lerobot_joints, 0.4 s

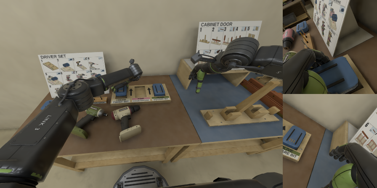R joints 136 69 -123 121 -104 72 -117, 456 -309 228, -1 1 -100, 98 -17 -1, 92, tips 15 -7 125, 21 100 126, 4 101 126, -13 101 121, -27 98 105. L joints 84 -1 -94 50 -129 102 -37, 635 87 74, 30 1 -95, -3 -100 -2, 70, tips 15 -5 124, 21 -90 125, 4 -90 125, -12 -90 122, -28 -92 108. Torso joints 369. Base. Camera 105 -10 540, 70 -6 -71, -9 -100 0
{"right_j1.pos": 136.0, "right_j2.pos": 69.1, "right_j3.pos": -123.1, "right_j4.pos": 121.2, "right_j5.pos": -103.5, "right_j6.pos": 72.3, "right_j7.pos": -117.5, "right_grip.pos": 96, "right_thumb_x.pos": 15.0, "right_thumb_y.pos": -6.7, "right_thumb_z.pos": 124.6, "right_index_x.pos": 21.3, "right_index_y.pos": 100.2, "right_index_z.pos": 125.7, "right_middle_x.pos": 3.9, "right_middle_y.pos": 100.5, "right_middle_z.pos": 125.6, "right_ring_x.pos": -12.7, "right_ring_y.pos": 101.0, "right_ring_z.pos": 121.5, "right_little_x.pos": -27.5, "right_little_y.pos": 98.4, "right_little_z.pos": 105.4, "left_j1.pos": 83.7, "left_j2.pos": -0.6, "left_j3.pos": -93.6, "left_j4.pos": 49.5, "left_j5.pos": -129.5, "left_j6.pos": 102.0, "left_j7.pos": -37.3, "left_grip.pos": 73, "left_thumb_x.pos": 14.9, "left_thumb_y.pos": -5.4, "left_thumb_z.pos": 124.5, "left_index_x.pos": 21.2, "left_index_y.pos": -90.0, "left_index_z.pos": 125.3, "left_middle_x.pos": 4.2, "left_middle_y.pos": -90.4, "left_middle_z.pos": 125.3, "left_ring_x.pos": -12.3, "left_ring_y.pos": -90.3, "left_ring_z.pos": 121.5, "left_little_x.pos": -27.9, "left_little_y.pos": -91.9, "left_little_z.pos": 108.3, "t1.pos": 369.3, "forward.pos": 0.0, "left.pos": 0.0, "turn_left.pos": 0.0}

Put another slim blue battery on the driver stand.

{"right_j1.pos": 136.0, "right_j2.pos": 69.1, "right_j3.pos": -123.1, "right_j4.pos": 121.2, "right_j5.pos": -103.5, "right_j6.pos": 72.3, "right_j7.pos": -117.5, "right_grip.pos": 96, "right_thumb_x.pos": 14.9, "right_thumb_y.pos": -7.4, "right_thumb_z.pos": 124.8, "right_index_x.pos": 21.2, "right_index_y.pos": 100.5, "right_index_z.pos": 125.7, "right_middle_x.pos": 4.0, "right_middle_y.pos": 101.0, "right_middle_z.pos": 125.6, "right_ring_x.pos": -12.6, "right_ring_y.pos": 101.8, "right_ring_z.pos": 121.3, "right_little_x.pos": -28.0, "right_little_y.pos": 100.1, "right_little_z.pos": 104.5, "left_j1.pos": 83.4, "left_j2.pos": -1.0, "left_j3.pos": -93.7, "left_j4.pos": 48.2, "left_j5.pos": -129.6, "left_j6.pos": 101.7, "left_j7.pos": -37.2, "left_grip.pos": 57, "left_thumb_x.pos": 16.3, "left_thumb_y.pos": -44.3, "left_thumb_z.pos": 117.4, "left_index_x.pos": 21.0, "left_index_y.pos": -69.9, "left_index_z.pos": 124.3, "left_middle_x.pos": 3.9, "left_middle_y.pos": -80.2, "left_middle_z.pos": 124.3, "left_ring_x.pos": -12.5, "left_ring_y.pos": -85.2, "left_ring_z.pos": 121.5, "left_little_x.pos": -28.3, "left_little_y.pos": -91.0, "left_little_z.pos": 109.1, "t1.pos": 369.4, "forward.pos": -0.1, "left.pos": 0.1, "turn_left.pos": 0.0}
